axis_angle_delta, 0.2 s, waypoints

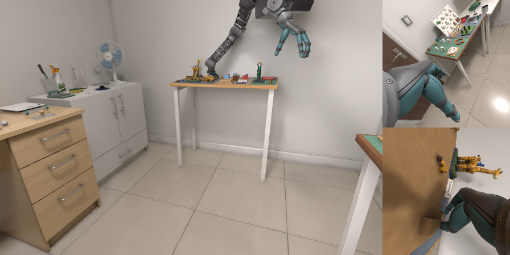R 95 -654 841, -80 -22 -56, 27 -96 1, 13, tips 15 27 124, 15 66 125, 6 44 74, -10 40 66. L 272 409 1039, 7 -4 -100, 27 -96 6, 96, tips 15 12 123, 21 -106 124, 4 -106 125, -13 -107 122. Base. Camera 970 1143 1063, -30 -89 -34, -94 34 -3

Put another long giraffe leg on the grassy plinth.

right position: 0.0 -0.1 -1.1; rotation: 0.18 -0.98 0.00 0.5; gripper: 1.3; thumb: 0.0 0.0 0.0; index: 0.0 0.0 0.0; middle: 0.0 0.0 -0.1; ring: 0.0 0.0 0.0
left position: 0.0 0.0 0.0
base: 0.0 0.0 0.0
